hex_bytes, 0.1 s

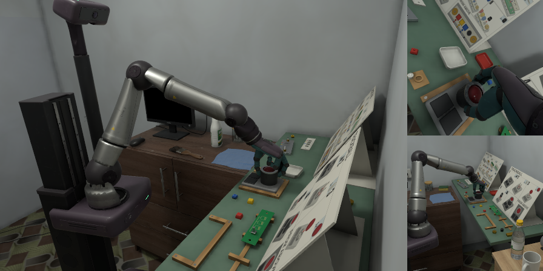R 196 444 823, -1 100 0, 100 1 -5, 50, tips 16 14 124, 24 79 125, 6 78 125, -10 43 56, -22 42 51. Base. Camera 501, -2 34 94, 100 6 0

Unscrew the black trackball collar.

8048028007F77F859BA258068147F97FF7F37FA800800800800800800800800800800800800
